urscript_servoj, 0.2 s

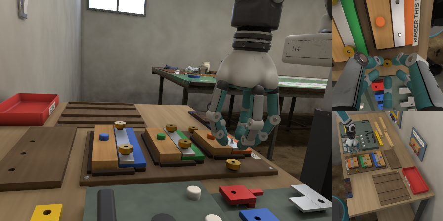R joints -24 30 125 -1 25 -95, 442 169 60, 0 -1 -100, -49 87 -1, 37, tips 0 -27 147, 25 -8 147, 15 22 146, -16 22 147, -25 -8 147. Torso joints 782. Base. Camera 672 543 195, -24 -94 -23, -97 23 8
servoj([-0.4192, 0.5310, 2.1818, -0.0132, 0.4277, -1.6543])
rq_move(195)
set_thumb([0.000, -0.027, 0.147])
set_index([0.025, -0.008, 0.147])
set_middle([0.015, 0.022, 0.146])
set_ring([-0.016, 0.022, 0.147])
set_little([-0.025, -0.008, 0.147])
set_torso([0.782])
set_base([0.000, 0.000, 0.0000])

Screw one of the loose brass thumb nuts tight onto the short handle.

servoj([-0.4289, 0.5408, 2.1714, -0.0141, 0.4289, -1.7521])
set_index([0.026, -0.008, 0.147])
set_middle([0.015, 0.022, 0.147])
set_ring([-0.016, 0.021, 0.147])
set_little([-0.026, -0.009, 0.147])
set_base([0.000, 0.000, 0.0003])
